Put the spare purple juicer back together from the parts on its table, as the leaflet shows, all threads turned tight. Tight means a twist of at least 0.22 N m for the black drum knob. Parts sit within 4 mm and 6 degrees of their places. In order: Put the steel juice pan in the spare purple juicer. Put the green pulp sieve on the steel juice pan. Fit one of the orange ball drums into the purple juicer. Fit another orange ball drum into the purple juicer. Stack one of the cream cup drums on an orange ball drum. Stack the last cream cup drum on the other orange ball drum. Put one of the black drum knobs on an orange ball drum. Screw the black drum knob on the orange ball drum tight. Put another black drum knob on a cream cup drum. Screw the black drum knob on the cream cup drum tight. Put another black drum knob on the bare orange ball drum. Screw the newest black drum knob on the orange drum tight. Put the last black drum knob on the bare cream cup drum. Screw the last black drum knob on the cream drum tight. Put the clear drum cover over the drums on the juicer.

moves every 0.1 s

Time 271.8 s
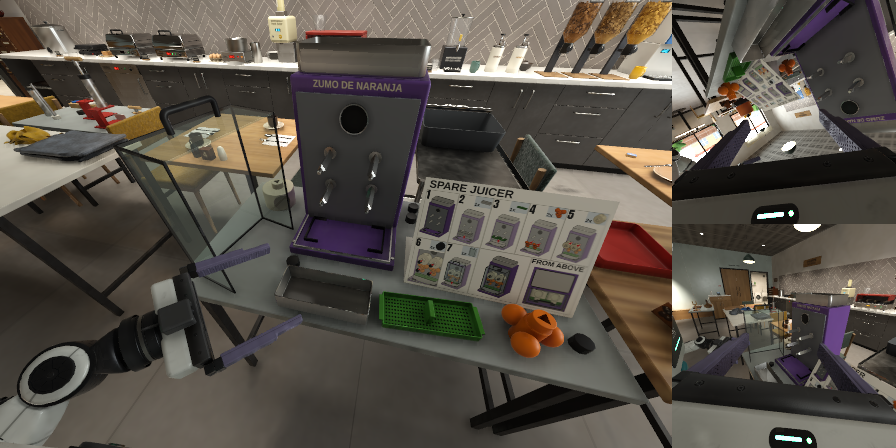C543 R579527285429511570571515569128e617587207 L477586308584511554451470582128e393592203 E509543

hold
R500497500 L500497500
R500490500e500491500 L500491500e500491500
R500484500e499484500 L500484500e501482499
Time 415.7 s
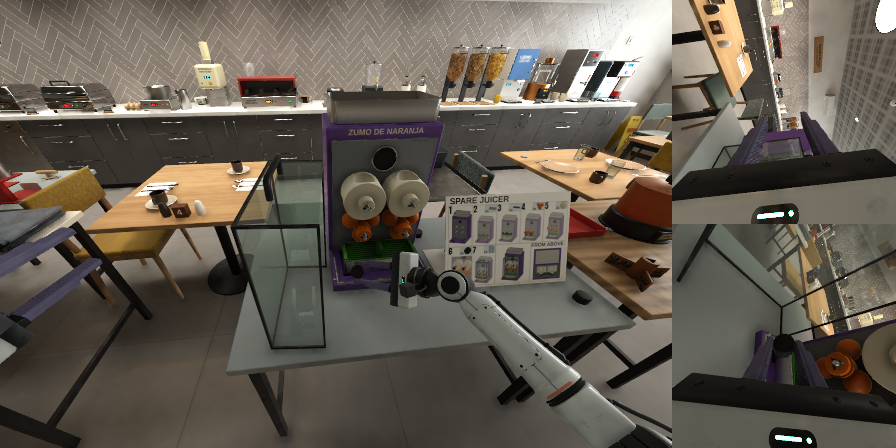C536 R515625367429542556504422563039e592597260 L385569329518498598498400499061e417614220 E504536

R516468514535485489500
R513471516535486485500
R510476515534487483500
R507482512529490484500
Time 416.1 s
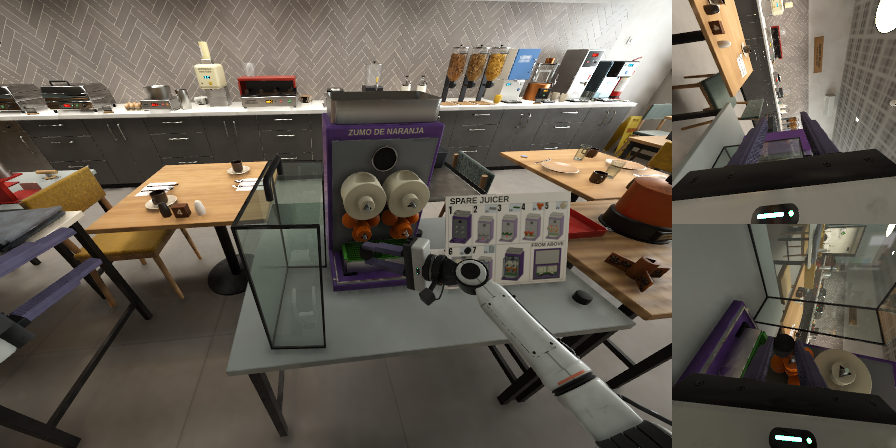C536 R521613373424528559476404515039e592596261 L385569329518498598498400499061e417614220 E504536

R505487509523492487500
R503493505515496492500
R501497502
R500500500501500499500
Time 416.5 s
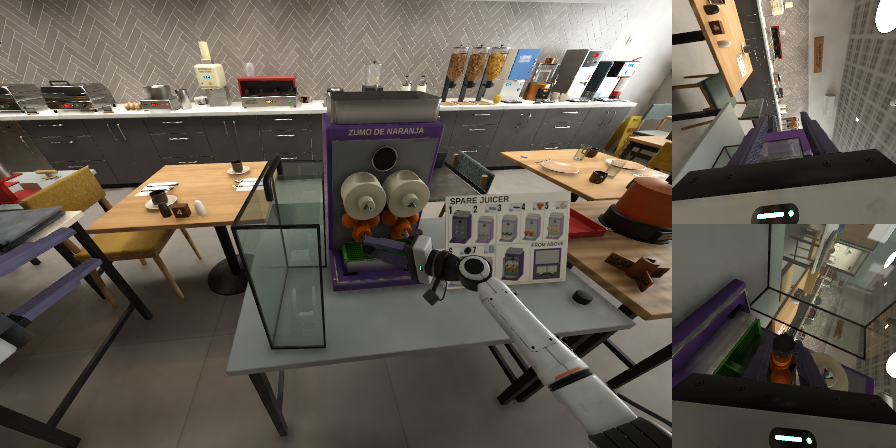C536 R522610375424525560467406496039e591596262 L385569329518498598498400499061e417614220 E504536

hold
hold
Re507494503
R499500500e515487505
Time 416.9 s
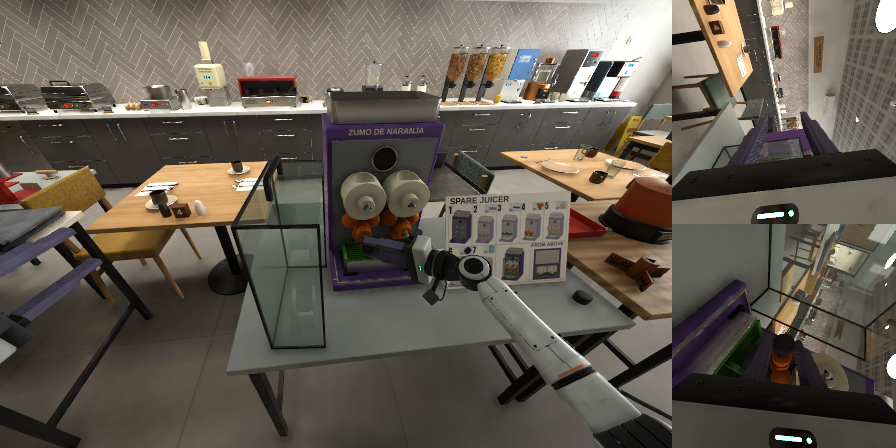C536 R522610375424525560466406496039e592595262 L385569329518498598498400499061e417614220 E504536

Re518484506
R500500500500499500500e517483506
Re515483506
Re513483506
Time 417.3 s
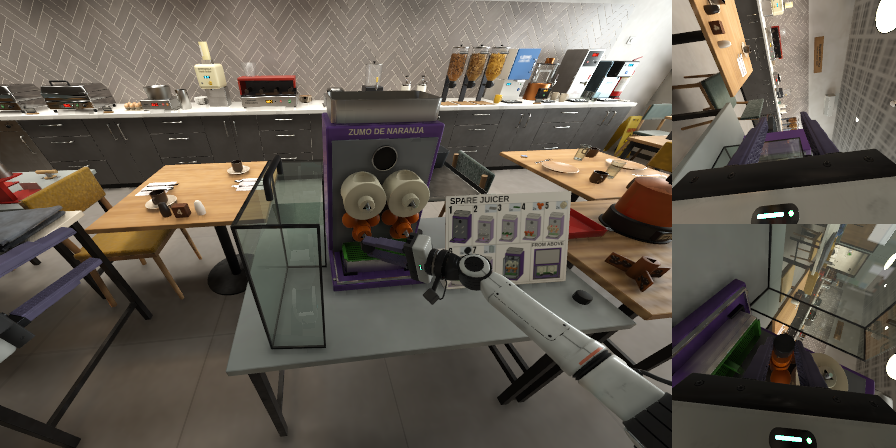C536 R521610375423525559466406496039e599588265 L385569329518499598498400499061e417614220 E504536

Re511483506
Re510484506
hold
hold
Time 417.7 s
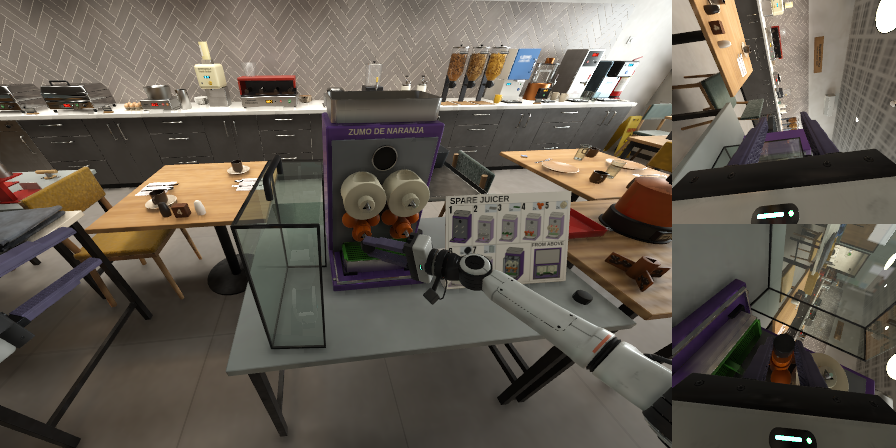C536 R522610375423525559466406496039e603582267 L385569329518499598498400499061e417614220 E504536

hold
R499499503
R498498508
R498499510
R498500511e493496509
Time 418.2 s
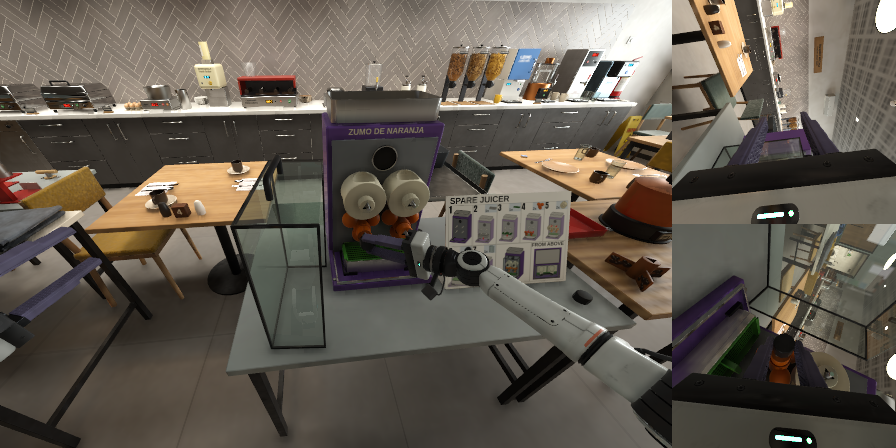C536 R521610378423525559466406496039e601582269 L385569329518499598498400499061e417614220 E504536

R499500510e493495509
R499500509e493498507
R500500507e494500504
R500499505500500501500
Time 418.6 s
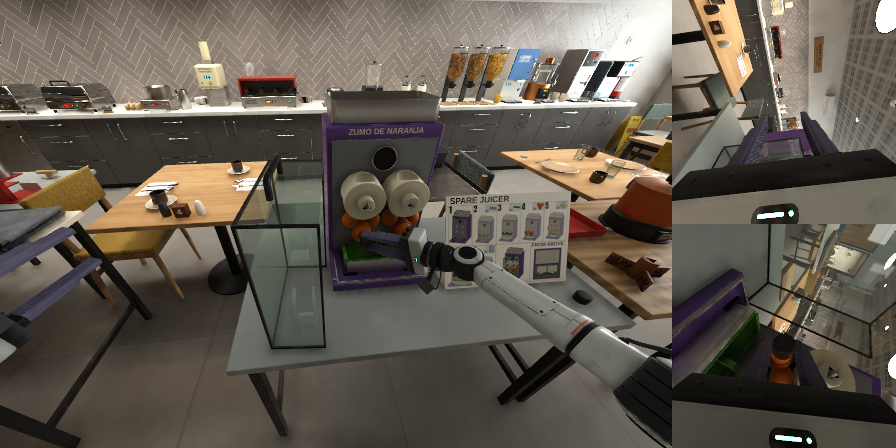C536 R521610382423525559467406496039e598581272 L385569329518499598498400499061e417614220 E504536

R499500502499500507500
R500499501498500514500
R500499501498500517500
R500499501498501517500
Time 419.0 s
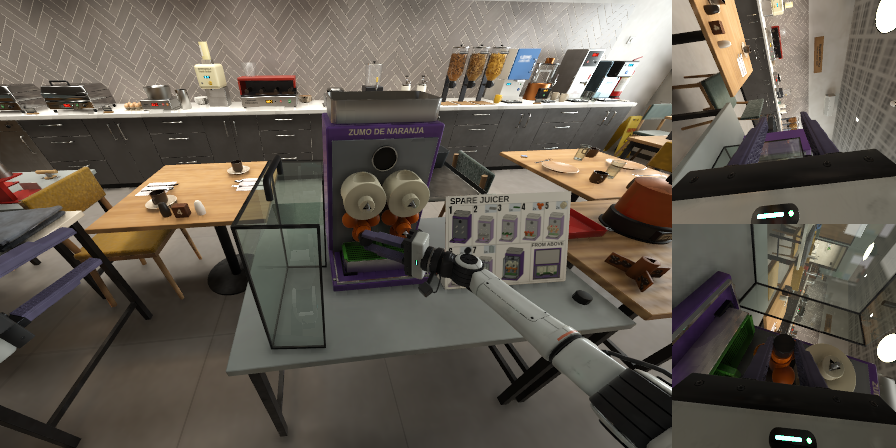C536 R521610382420512558484401498039e592587271 L385569329518499598498400499061e417614220 E504536

R500499501499501511500
hold
hold
R500500501500500500517
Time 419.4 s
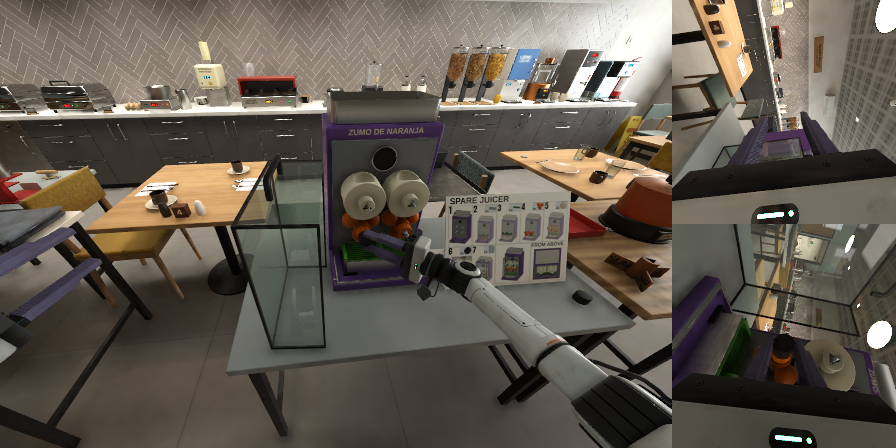C536 R520610382419505558493400499039e589590271 L385569329518499598498400499061e417614220 E504536

hold
hold
hold
hold
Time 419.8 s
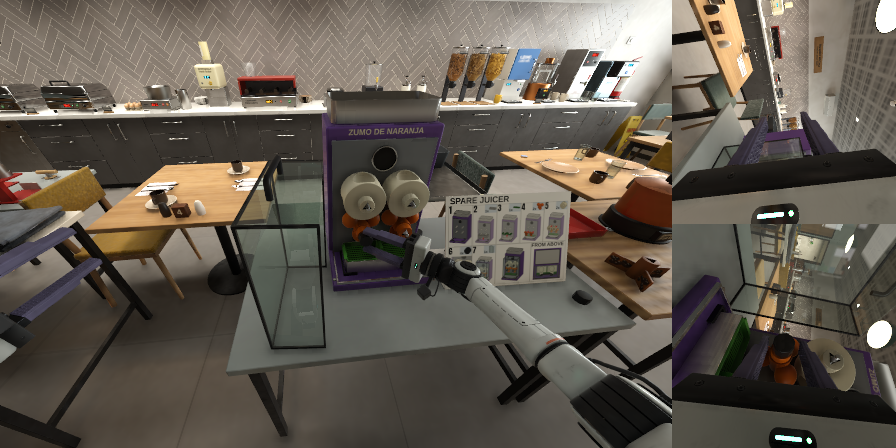C536 R521609382419505558493400499056e589590271 L385569329518499598498400499061e417614220 E504536

R500500500
R500500500500501500500
R500501501500506500500
R500501502501512500500
R500500503501519500500
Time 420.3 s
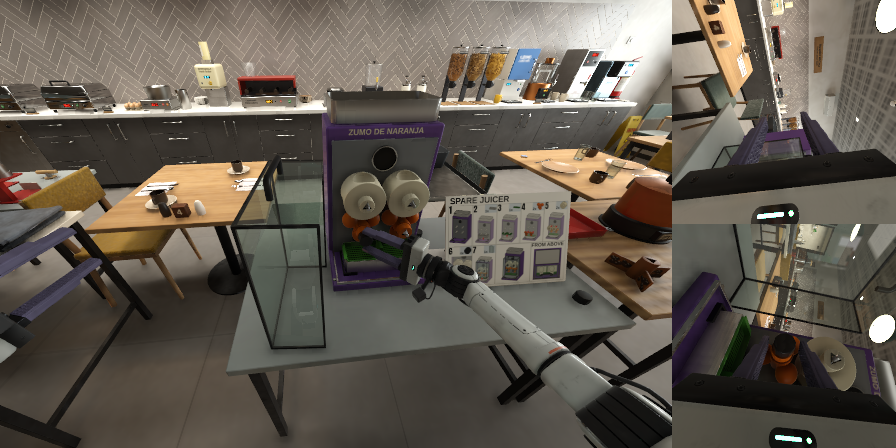C536 R520610383425505566493400499056e590593267 L385569329518498598498400499061e417614220 E504536

R500500503502524500500
R501500502502526500500
R502500503502526500500
R502499502502526501500
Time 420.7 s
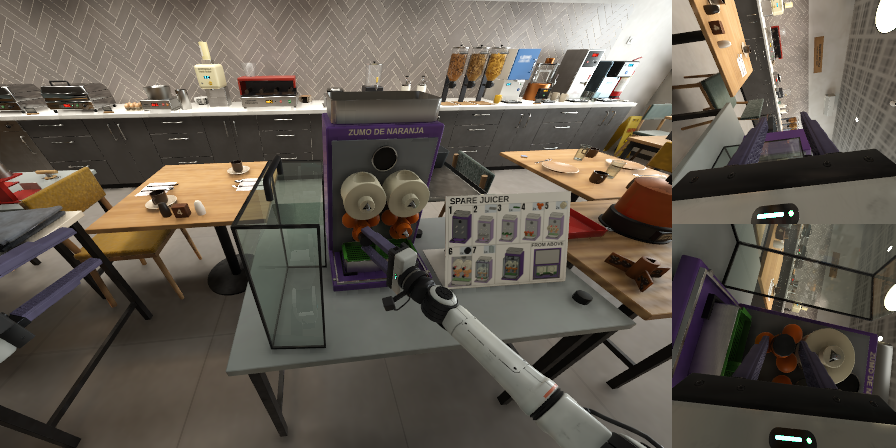C536 R520610384454503589493400499056e586602258 L385569329518498598498400499061e417614220 E504536

R502500501502524501500
R503500501501520500500
R503500500501516500500
R502500500501511500500
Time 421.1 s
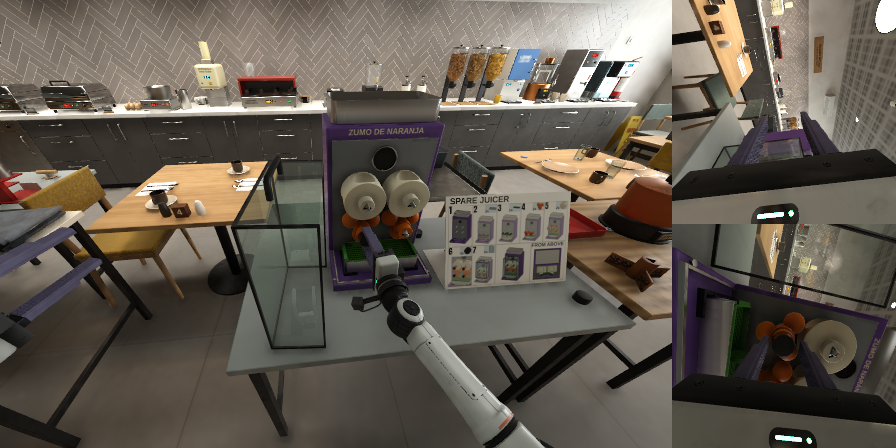C536 R521609384482501598493400499056e569610252 L385569329518499598498400499061e417614220 E504536

R501501499500507500500
hold
hold
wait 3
R499499501
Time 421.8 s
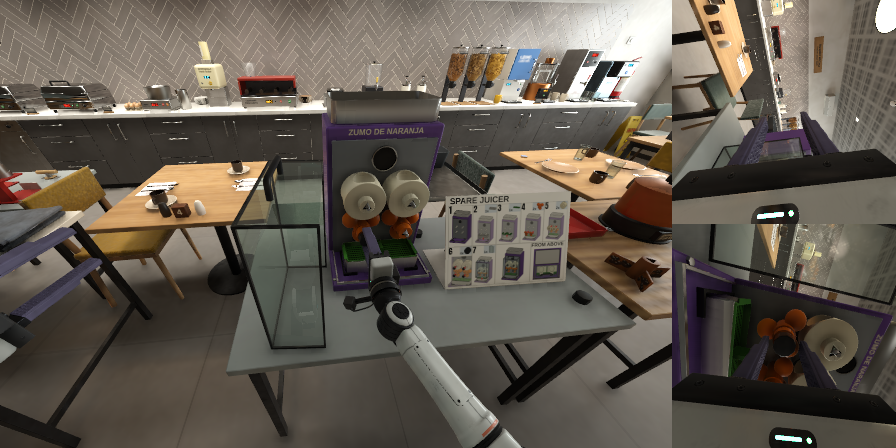C536 R522610384489501599493400500056e565610251 L385569329518498598498400499061e417614220 E504536

hold
hold
hold
R500500500500500500474
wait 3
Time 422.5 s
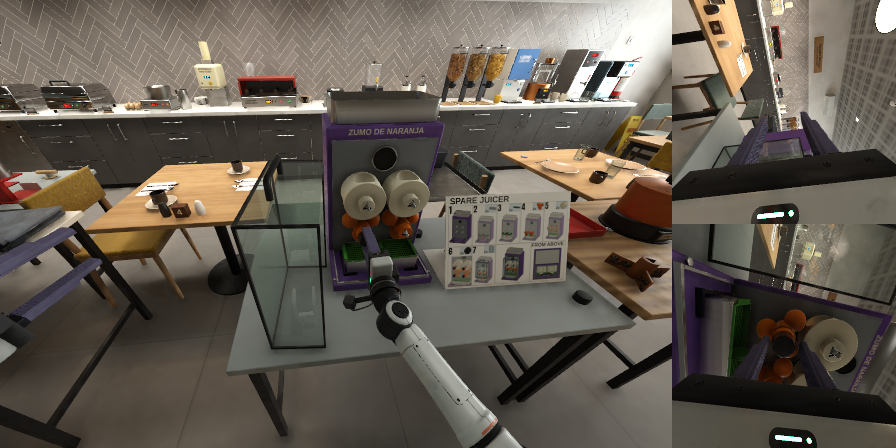C536 R521609384489500599493400500050e565610251 L385569329518498598498400499061e417614220 E504536

hold
hold
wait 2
R500500501
R500500502
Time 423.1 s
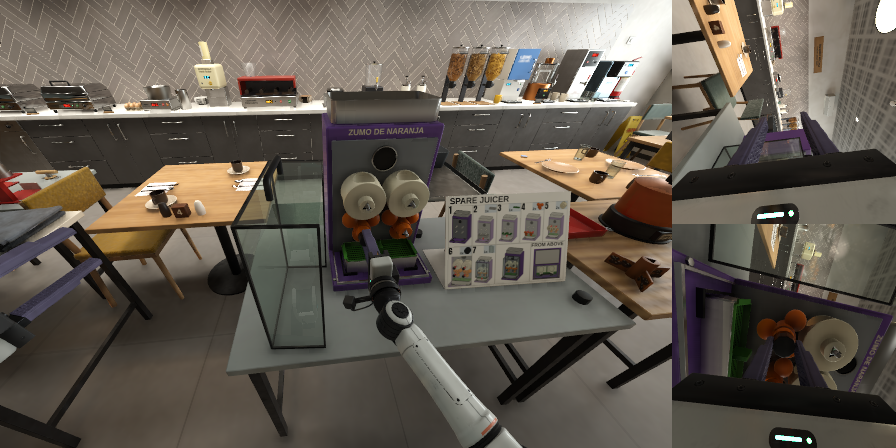C536 R521609385489501599493400500039e565610251 L385569329518498598498400499061e417614220 E504536

R500500502499501512500
R500500502497501534500
R500500502495500549500e467505488
R501501502494500553500e467503489
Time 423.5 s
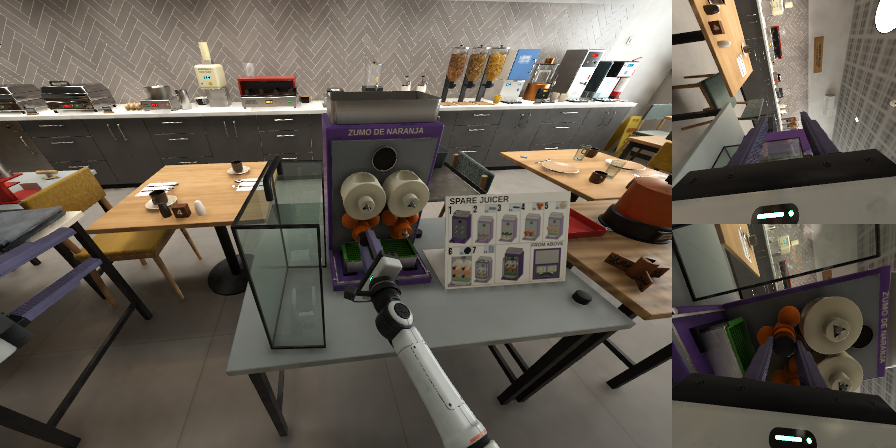C536 R521610385488500599544411506039e557612248 L385569329518498598498400499061e417614220 E504536

R501501502494501554500e479501494
R501501502494501554500e492500500
R501501502494501554500e498499502
R501501502494501555500e499499502
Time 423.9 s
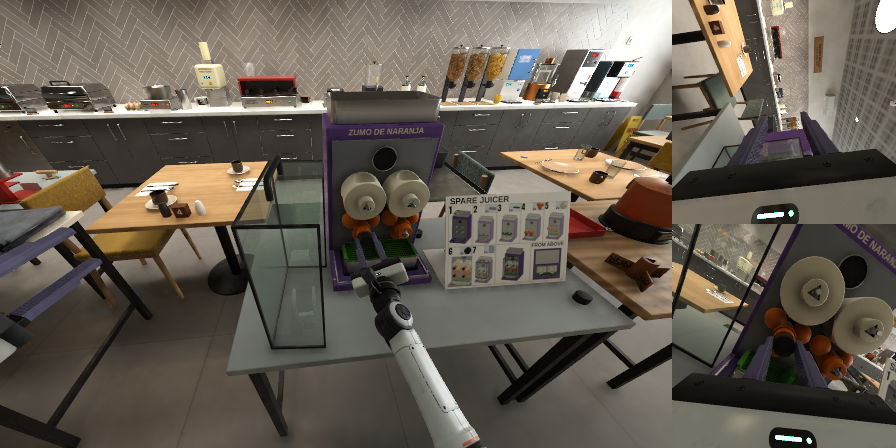C536 R521610385488500599595471511039e552612246 L385569329518498598498400499061e417614220 E504536

R501501502494501555500e499499502
R501501502494501554500e499499502
R501501502494501554500e499500502
R501501502493501554500e500500502
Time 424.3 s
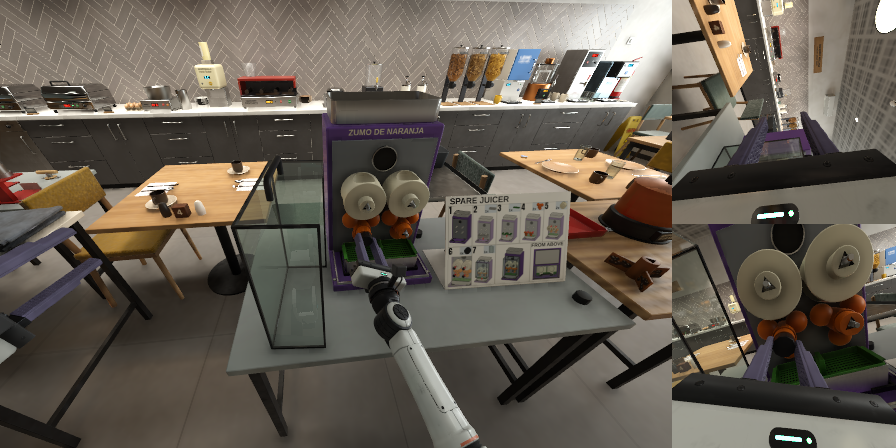C536 R521610385488500599586550510039e552612246 L385569329518498598498400499061e417614220 E504536

R501501502495501542500e501499502
R502501502497501521500
hold
R502502502
hold
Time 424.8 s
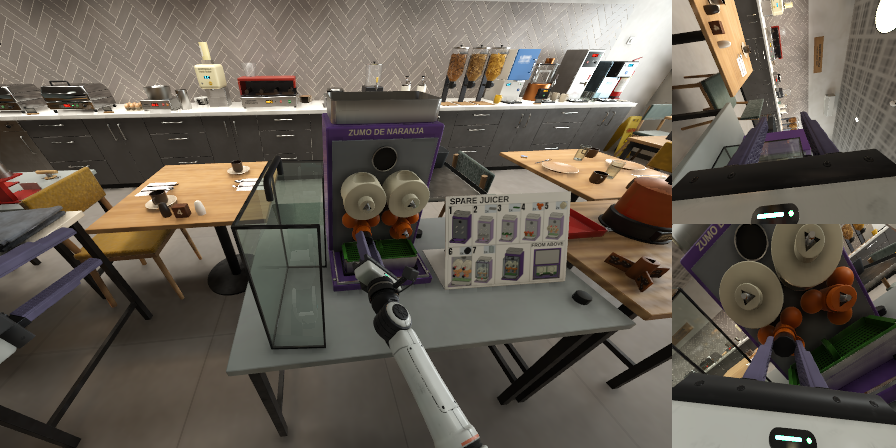C536 R520610385489500599568572508039e553612247 L385569329518498598498400499061e417614220 E504536

hold
R502502502497501521500e496500500
R502502502495501543500e497500501
R502502502494500551500e497500501
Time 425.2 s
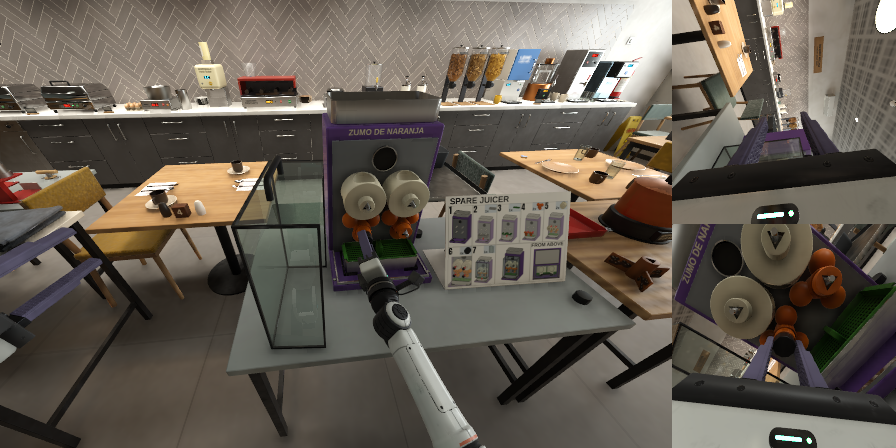C536 R520610385489499599534594504039e552612247 L385569329518498598498400499061e418614220 E504536

R503502503494500551500e499499501
R503503503494501551500e501499502
R503503503495500539500
R503504502497500519500
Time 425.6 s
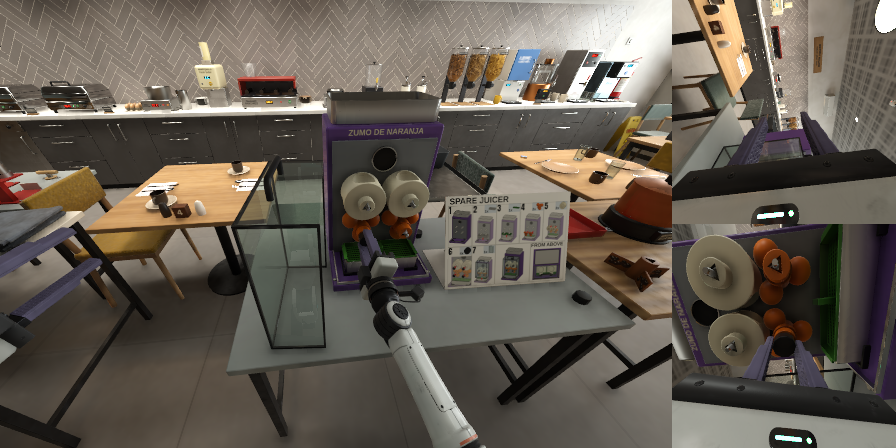C536 R520609385488499599475597498039e552612247 L385569329518498598498400499061e417614221 E504536

hold
hold
R500501501500500500500
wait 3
R500500500
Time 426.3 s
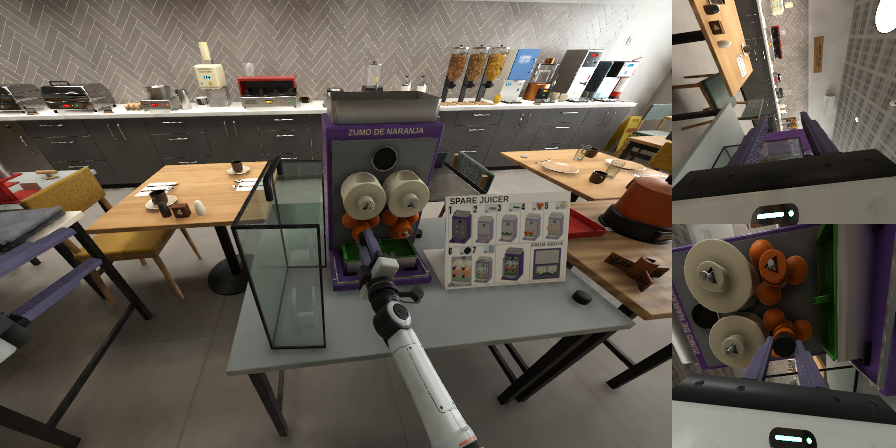C536 R520609385488499599471596497039e551612246 L385569329518498598498400499061e417614220 E504536

hold
hold
hold
R500500500500500500513
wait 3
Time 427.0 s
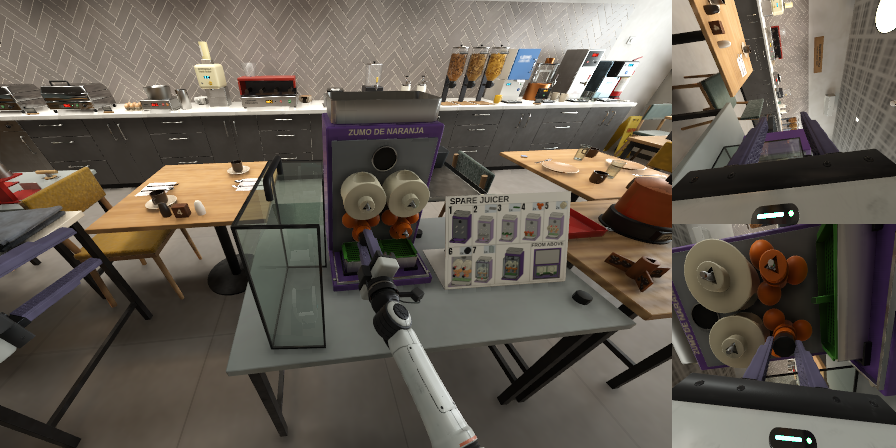C536 R520609384488499599471596497047e551612246 L385569329518498598498400499061e417614220 E504536

hold
hold
hold
R501502501501501486500e500500501
R502504502503501463500e501500501
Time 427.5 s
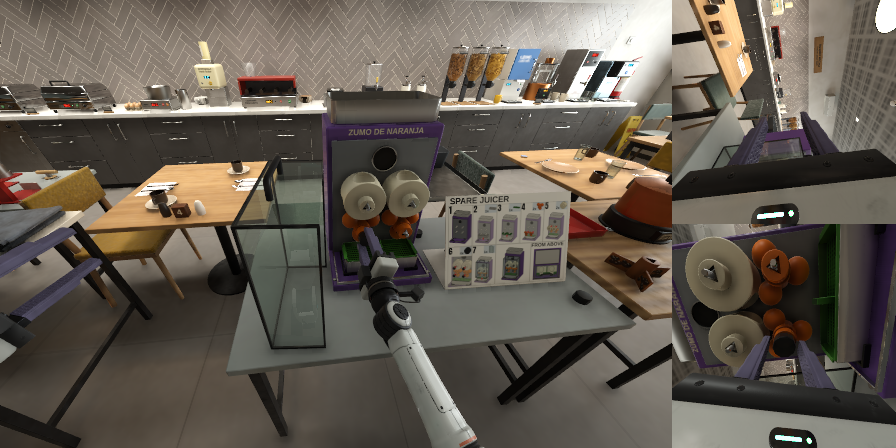C536 R520609385488499599474596497052e551612246 L385569329518498598498400499061e417614220 E504536

R502503501505500448500e509499504
R502501500506500444500
R501500500506500444500
R501500500506500445500
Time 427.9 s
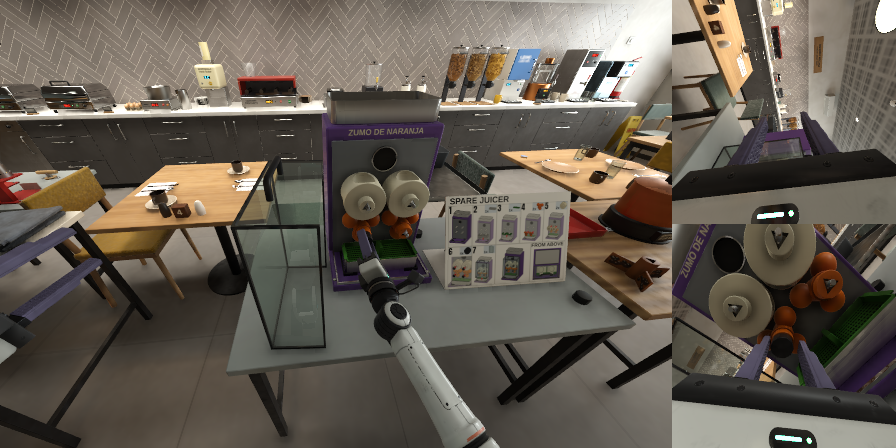C536 R521611385489500599557582506052e559611249 L385569329518498598498400499061e417614220 E504536

R500500499506499444500e530493514
R500500499506499444500
R500500500506500445500
R500500501506500445500e521488515
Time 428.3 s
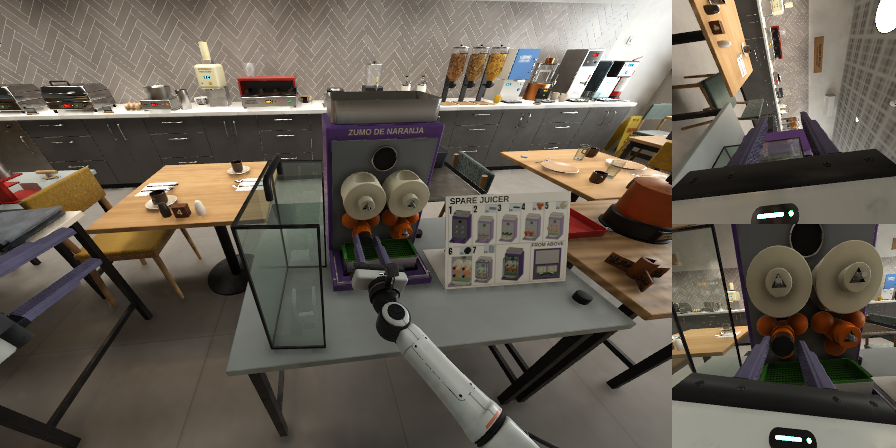C536 R521610385489500599599511511052e570608255 L385569329518498598498400499061e417614220 E504536

R500500500506500444500
R500500500506500444500
R499500500505499444500e516487515
R499500501505499444500
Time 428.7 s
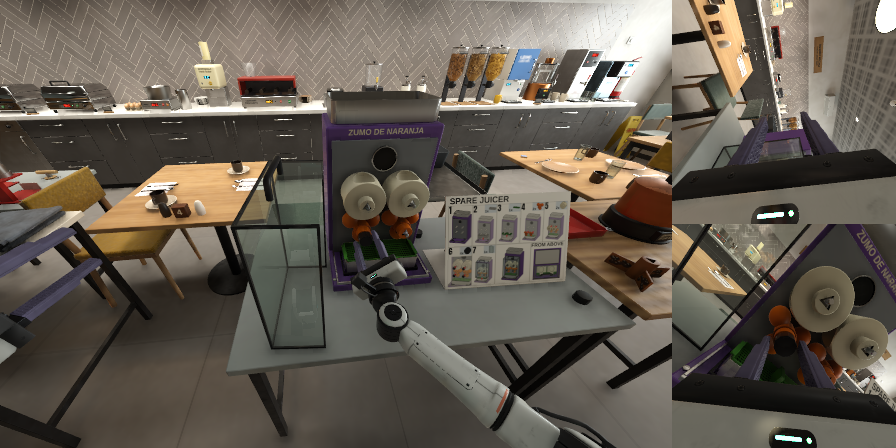C536 R521610385489500599573432508052e578602261 L385569329518498598498400499061e417614220 E504536

R500500500506500445500
R500500500506500445500e512485514
R500500500506500444500
R500500500506500444500
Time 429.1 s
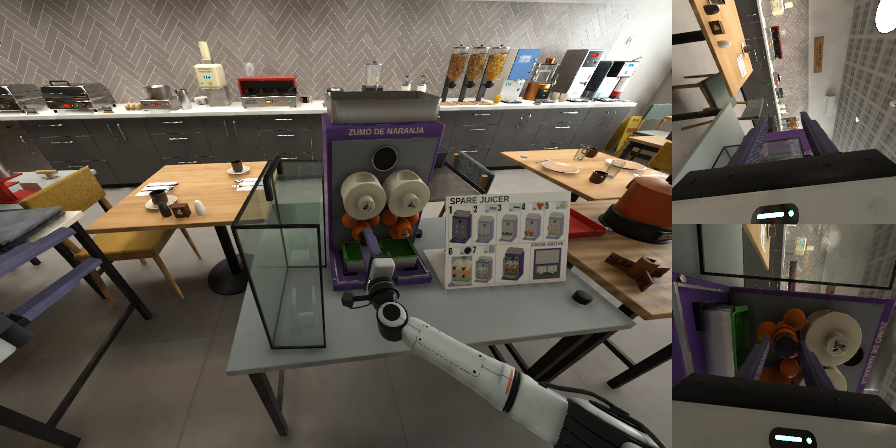C536 R521610385489500599496400499052e583596267 L385569329518499598498400499061e417614220 E504536

R499500500505500444500e508483514
R500499501506500444500
R500500501506500444500
R499501500505500444500e504483513
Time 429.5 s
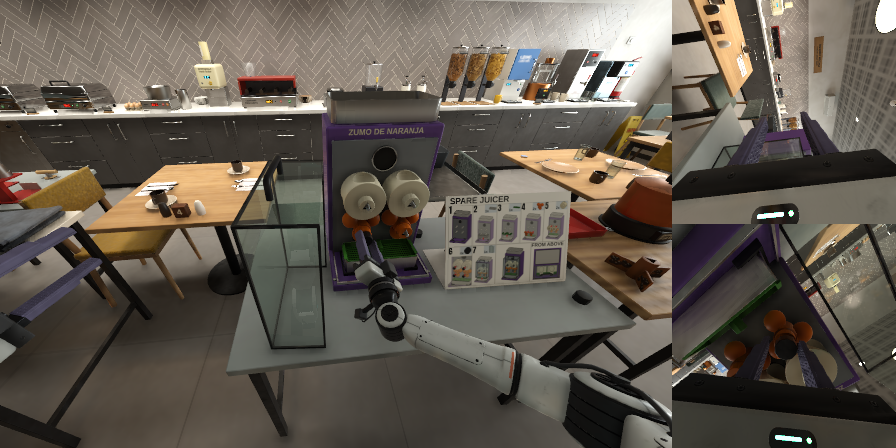C536 R521610385489500599422437491052e585589273 L385569329518498598498400499061e417614220 E504536

R500500500505500445500
R500500500506500445500
R500500500506500444500e501482513
R500500500506500444500
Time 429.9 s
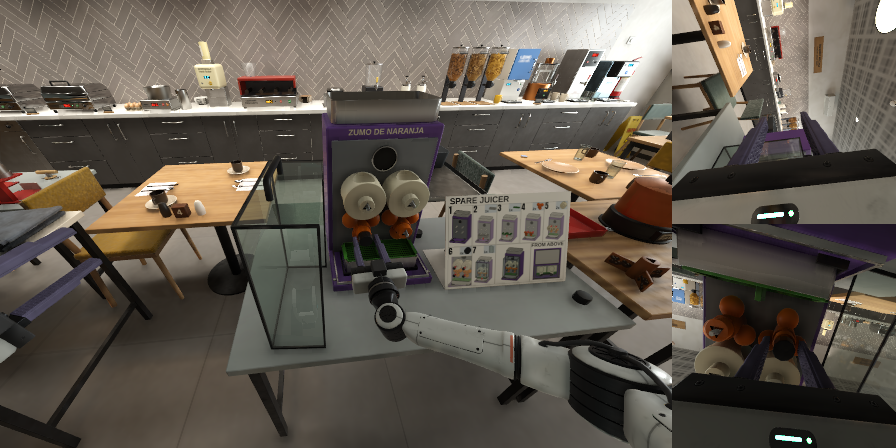C536 R521611385489500599402518489052e586582279 L385569329518498598498400499061e417614220 E504536

R500500500506500444500
R499500500506500444500e497481513
R499499500506500444500
R500500500506500444500e494480513
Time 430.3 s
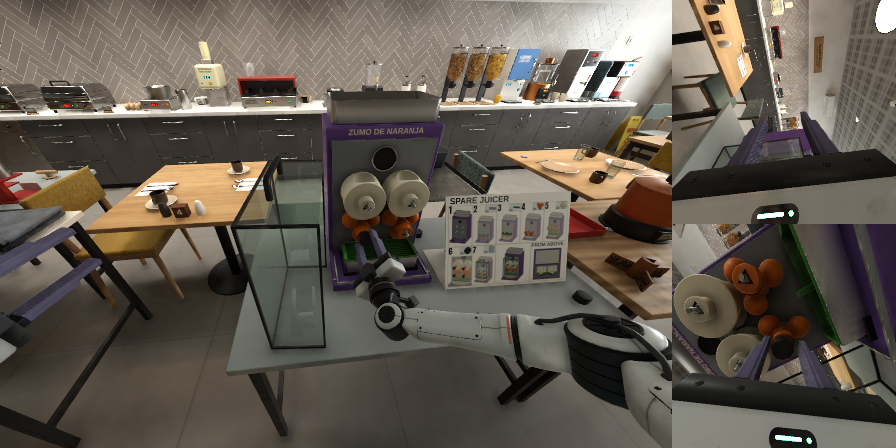C536 R521610385489500599449586495052e585574284 L385569329518499598498400499061e417614220 E504536

R500501500506500445500
R500500500506501445500
R500500500504501459500e492485509
R499500500502500482500
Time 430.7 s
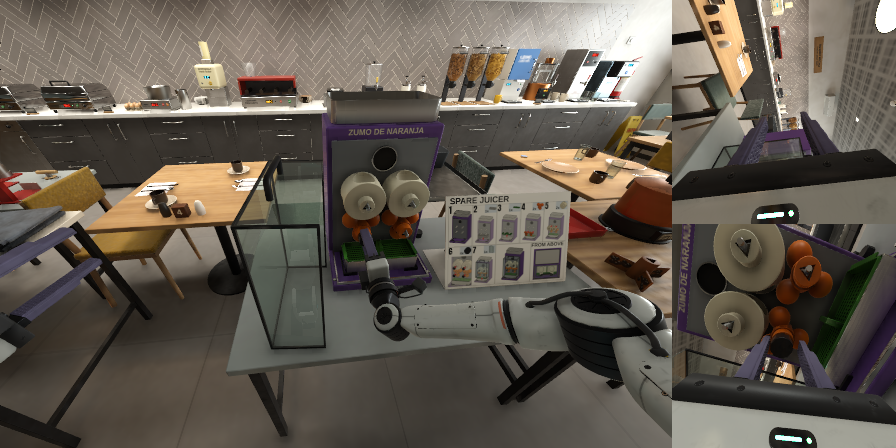C536 R521610385489500599523597503052e582566289 L385569329518498598498400499061e417614220 E504536

R500500500500500496500
R500500500
R500499500500500501478
hold
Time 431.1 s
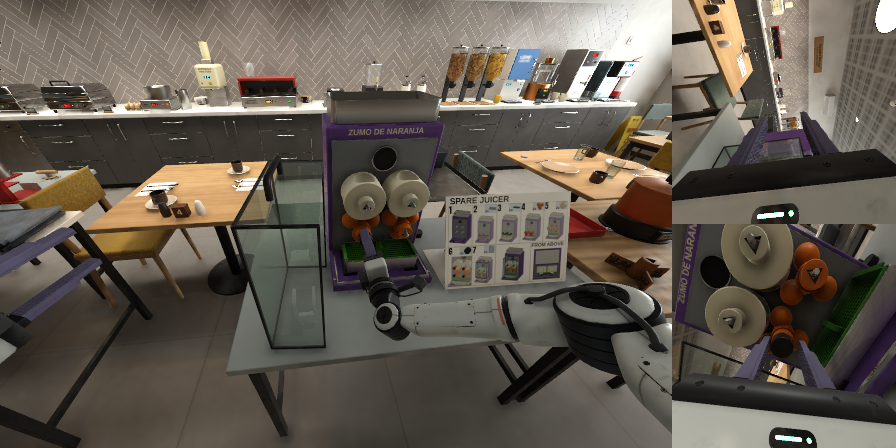C536 R521610385489500599526596503052e582566289 L385569329518498598498400499061e417614220 E504536

R500501500500500500500
hold
R500502500
hold
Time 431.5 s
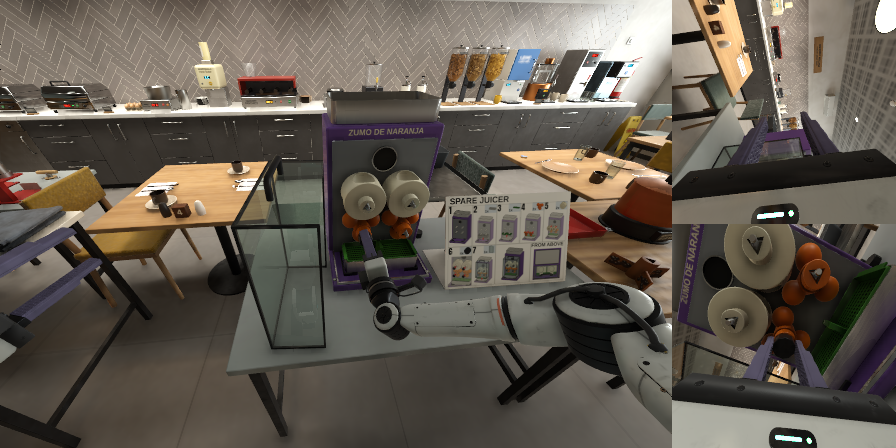C536 R521610385489499599526596504039e582566289 L385569329518498598498400499061e417614220 E504536

hold
R500504500497500515500
R500504500495500538500
R501504500493500552500e508518489
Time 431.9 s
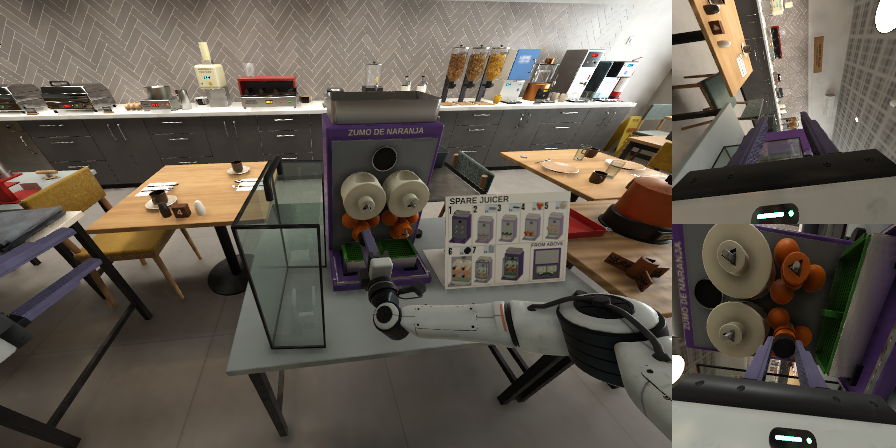C536 R521610385489499599490599500039e583569287 L385569329518498598498400499061e417614220 E504536

R501504500492500557500e507518489
R501504500493500558500e506519488
R500504500493499557500e506519487
R501504500493499557500e504519487
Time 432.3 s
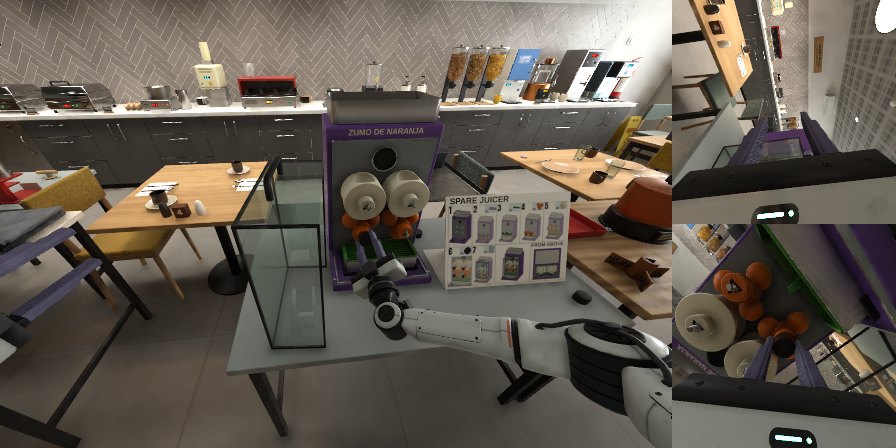C536 R521610385489499599418557492039e585577282 L385569329518498598498400499061e417614220 E504536

R501504500493499558500e503519487
R501504500492499557500e502518487
R501504500492499557500e501518486
R500504500493499558500e499518486
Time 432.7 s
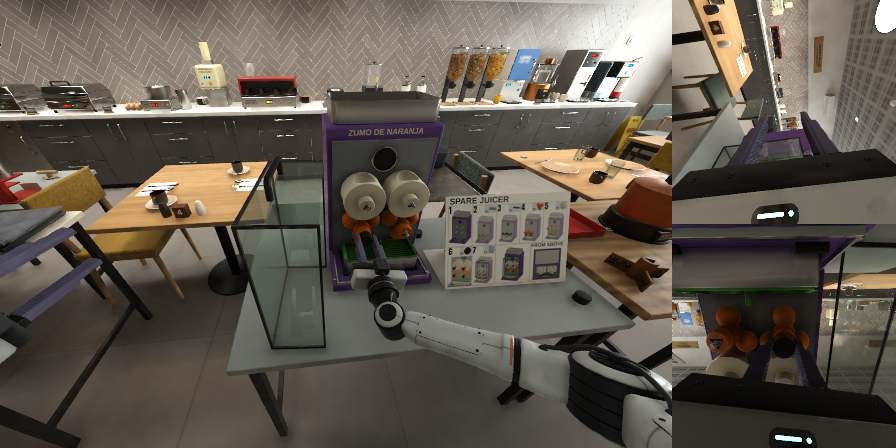C536 R521610385490499599402484490039e586585277 L385569329518498598498400499061e417614220 E504536

R500504500493499557500e498517487
R501504500493499557500e498517486
R501504500493499558500e496517486
R501504500494499558500e495516486
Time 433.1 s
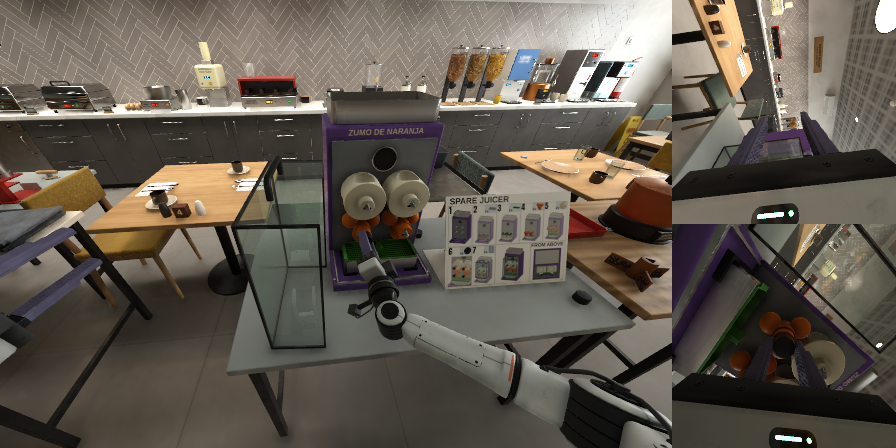C536 R521610385489500599458409496039e584592271 L385569329518498598498400499061e417614220 E504536

R501504500494499557500e493516486
R501504500494500557500e492517485
R501504500494500558500e490516486
R501504500494500558500
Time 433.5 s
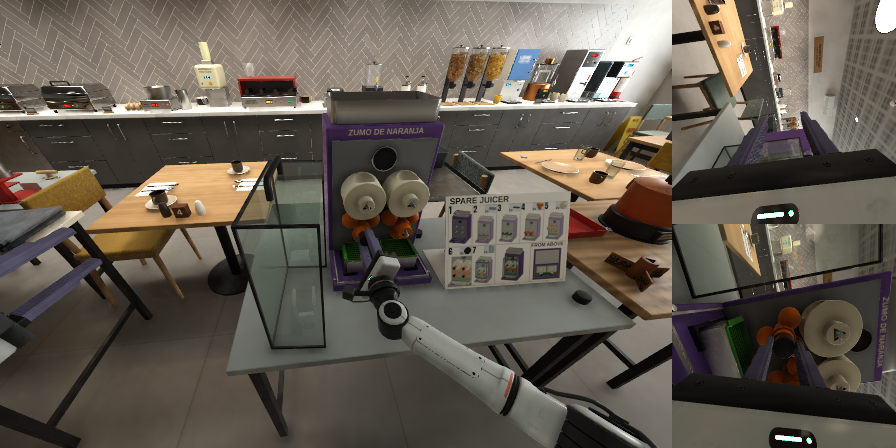C536 R521610385489500599531405504039e581598265 L385569329518498598498400499061e417614220 E504536

R501504500494500557500
R501504500493501557500
R501504500493501557500e485513486
R501504500493501557500e484512487
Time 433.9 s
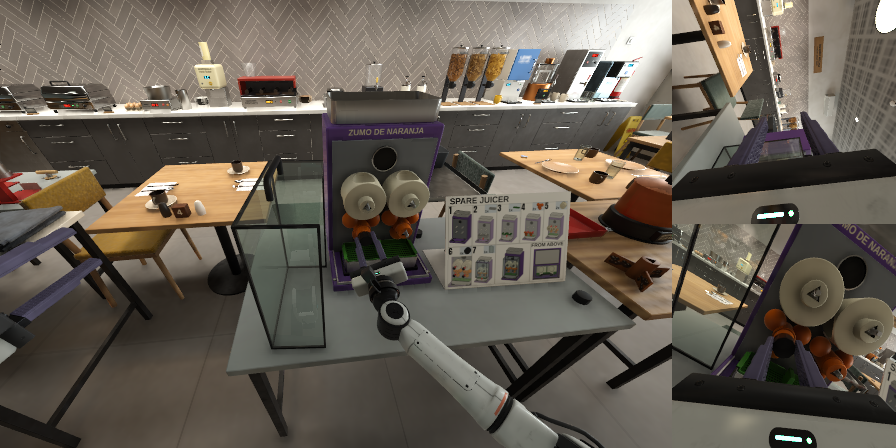C536 R521610385488500599595472511039e575604259 L385569329518498598498400499061e417614220 E504536

R501504500493500558500e481512486
R501504500493500558500e479511485
R501504500493500557500e477510486
R501504500493500557500e476509486
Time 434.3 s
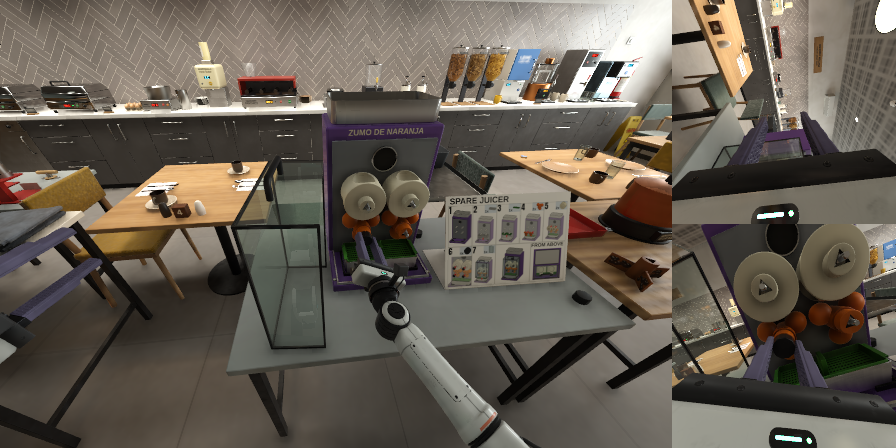C536 R521610385489499599588546510039e566609253 L385569329518498598498400499061e417614220 E504536

R501504500493500558500
R501504500493500558500
R501504500493500557500
R502504500493500557500e482502493
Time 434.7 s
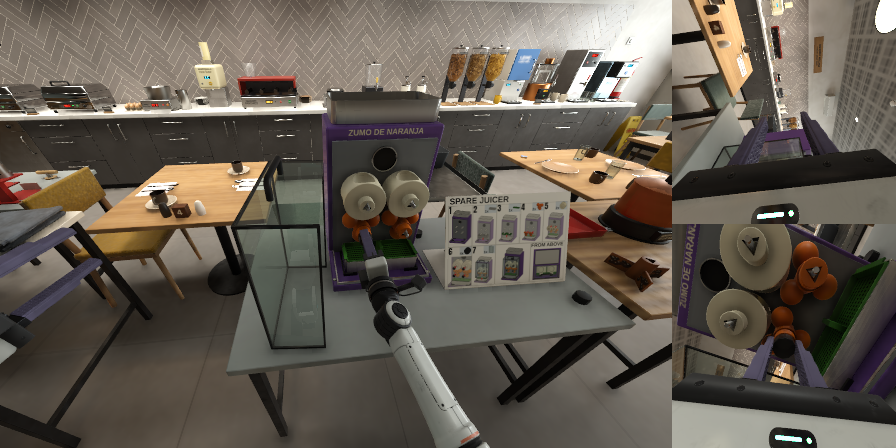C536 R521610385489499599522597503039e553612247 L385569329518498598498400499061e417614220 E504536

R502504500493500552500e493501497
R502504500496500532500e497501498
R502504500498500512500
hold
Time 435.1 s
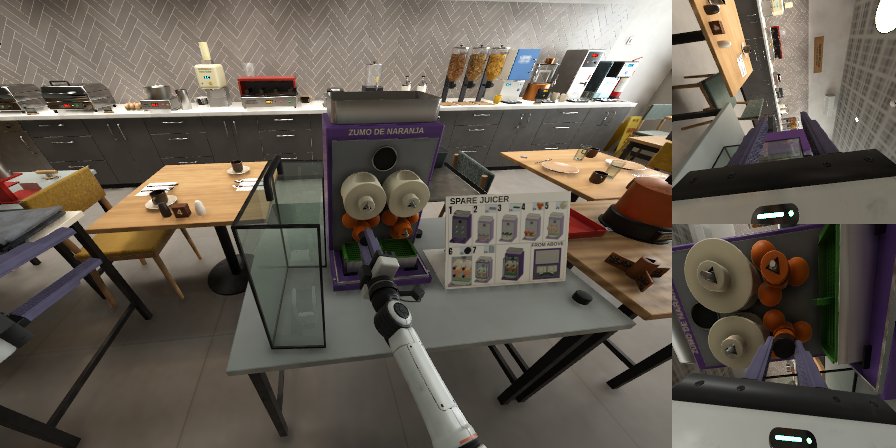C536 R521609385488499599473596497039e552612247 L385569329518498598498400499061e417614220 E504536

hold
R500500500500500500500
hold
hold
hold
R500500500500500500514
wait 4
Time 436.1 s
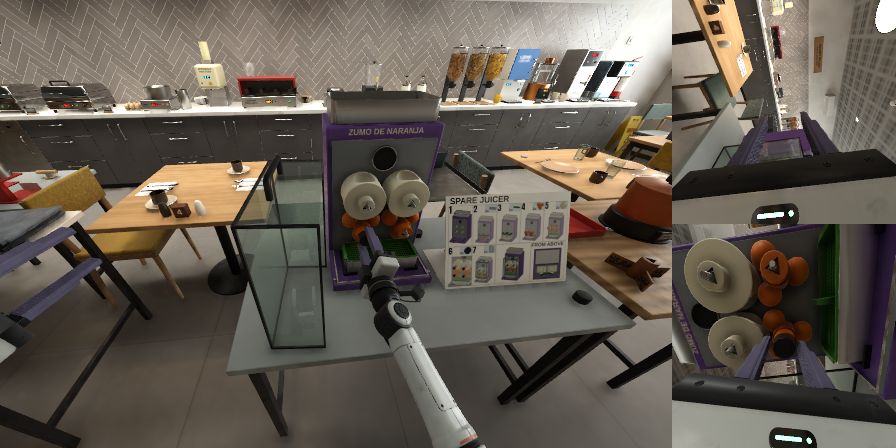C536 R521609385488499599473596497053e552612246 L385569329518498598498400499061e417614220 E504536

hold
R501501500500500497500
R501502500502501479500e501500500
R501503500504501458500e507500502
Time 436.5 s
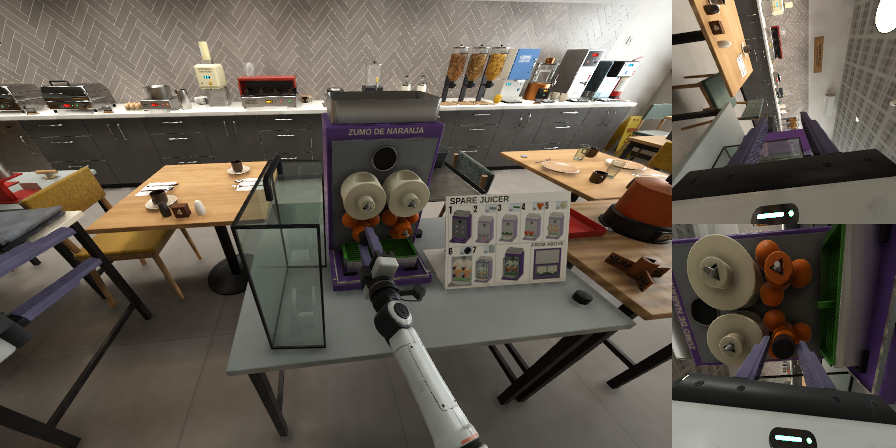C536 R521610385489500599486599499053e552612247 L385569329518498598498400499061e417614220 E504536

R500503499505500447500
R501501499506500445500
R501500499506500445500
R499500499506499445500
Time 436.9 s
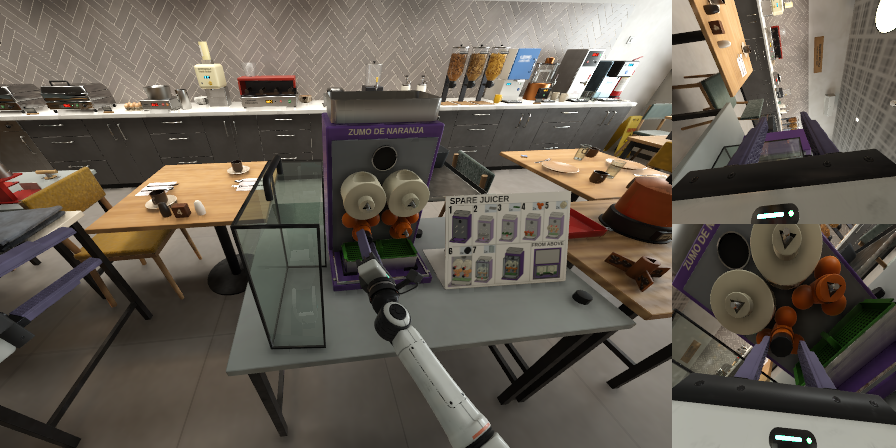C536 R521610385489500599563577507053e562611250 L385569329518498598498400499061e417614220 E504536

R499500499506499446500e526491514
R500500500506500446500
R500500501506500445500
R500500500506500445500e520488515
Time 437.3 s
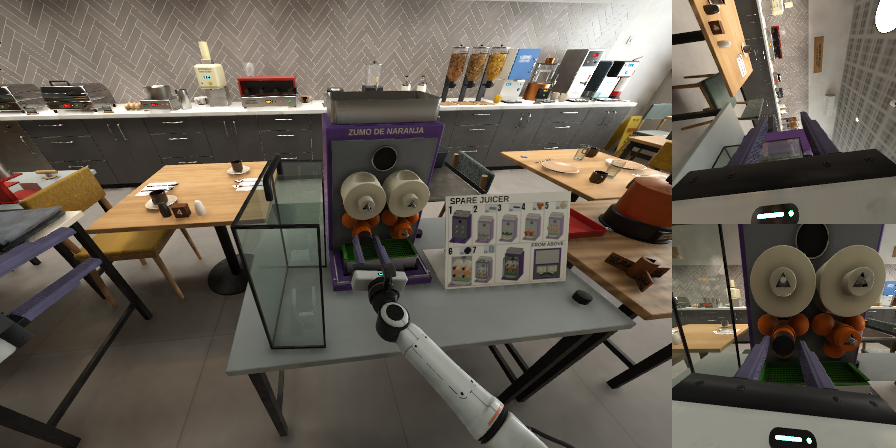C536 R521610385489500599599505511053e572607256 L385569329518498598498400499061e417614220 E504536

R500500500506500445500
R500500500505500445500
R499500500505500445500e514486514
R499500500506499445500
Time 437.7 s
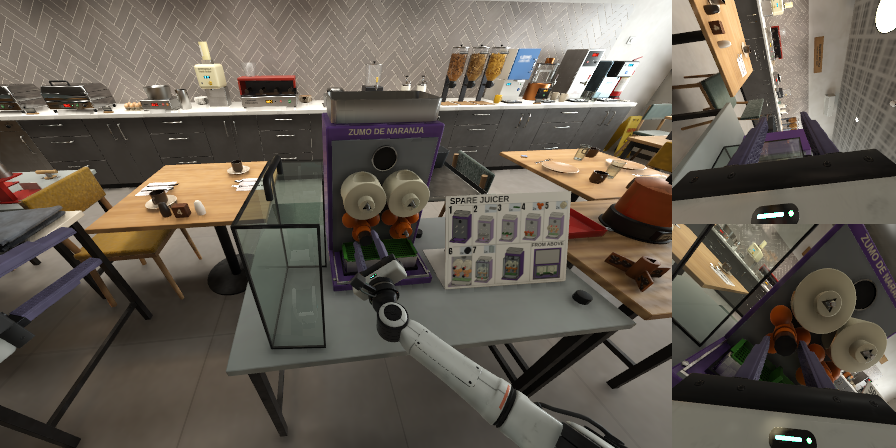C536 R521610384489500599569428507053e579601263 L385569329518498598498400499061e417614220 E504536

R500500501506499445500
R500500500506500445500e510485514
R500500500506500445500
R500500500505500445500
